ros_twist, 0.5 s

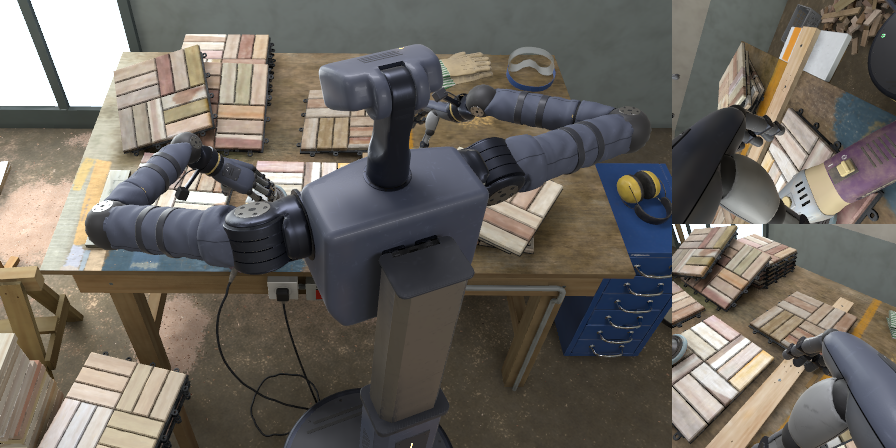R 449 -271 293, 2 50 -87, 100 -5 0, 94, tips 15 -8 124, 21 101 125, 4 101 125, -12 102 122, -28 101 104. L 495 157 184, 28 -24 -93, 63 77 0, 96, tips 15 11 123, 21 -102 125, 4 -104 125, -12 -104 122, -27 -102 104. Base. Camera -649 366 1380, 62 -24 -75, -36 -93 1

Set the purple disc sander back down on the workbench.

right_twist: {linear: {x: 0.000, y: 0.000, z: 0.000}, angular: {x: 0.00, y: 0.00, z: 0.00}}
right_gripper: {position: 0.094}
right_thumb: {thumb_x: 0.000, thumb_y: 0.000, thumb_z: 0.000}
right_index: {index_x: 0.000, index_y: 0.000, index_z: 0.000}
right_middle: {middle_x: 0.000, middle_y: 0.000, middle_z: 0.000}
right_ring: {ring_x: 0.000, ring_y: 0.000, ring_z: 0.000}
right_little: {little_x: 0.000, little_y: 0.000, little_z: 0.000}
left_twist: {linear: {x: -0.006, y: 0.005, z: 0.179}, angular: {x: 0.00, y: 0.00, z: 0.00}}
left_gripper: {position: 0.096}
left_thumb: {thumb_x: 0.000, thumb_y: 0.000, thumb_z: 0.000}
left_index: {index_x: 0.000, index_y: 0.000, index_z: 0.000}
left_middle: {middle_x: 0.000, middle_y: 0.000, middle_z: 0.000}
left_ring: {ring_x: 0.000, ring_y: 0.000, ring_z: 0.000}
left_little: {little_x: 0.000, little_y: 0.004, little_z: 0.002}
cmd_vel: {linear: {x: 0.000, y: 0.000}, angular: {z: 0.000}}
